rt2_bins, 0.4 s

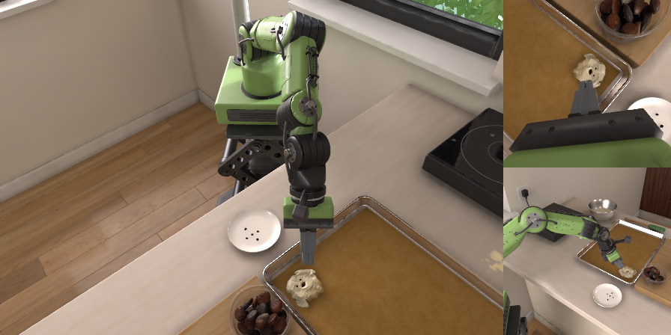R 175 -608 57, 3 -50 -87, -100 -7 0, 0. Camera 177 -1023 761, -15 67 -72, 99 13 -9

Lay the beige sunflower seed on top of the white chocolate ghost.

0 129 122 121 148 129 128 255
